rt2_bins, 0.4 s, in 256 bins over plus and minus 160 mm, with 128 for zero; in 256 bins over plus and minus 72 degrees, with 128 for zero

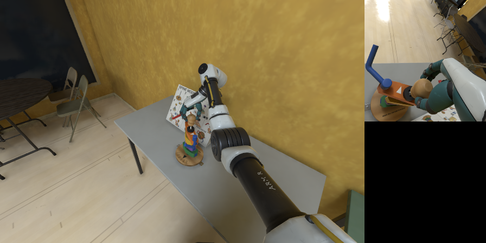R 625 -208 290, -1 0 -100, 17 99 -1, 38, tips 15 20 124, 24 73 126, 7 73 125, -10 42 56, -22 42 51. Base. Camera 85 -24 721, 76 -19 -63, -24 -97 0

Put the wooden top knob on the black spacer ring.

0 127 129 121 128 127 128 193 129 128 127 128 127 128 128 128 128 128 128 128 128 128 128 128 128 128
